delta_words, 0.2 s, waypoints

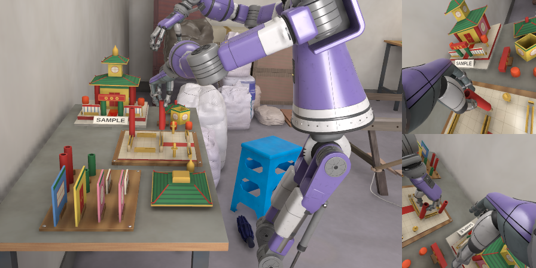R -115 238 1684, 0 100 0, -82 -1 -57, 96, tips 15 -12 123, 21 106 124, 4 106 125, -13 107 122. L -120 417 1508, 1 100 0, 76 -1 -65, 15, tips 15 -33 125, 24 -62 125, 7 -62 125, -10 -42 56. Base. Camera 1346, 2 33 94, 100 -5 0

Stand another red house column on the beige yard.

R right 0t500500500i500500500m500500500r500500500 L down 1 away 1 tipaway 0 close 15t500491498i499505499m500505498r500501501 B500500500
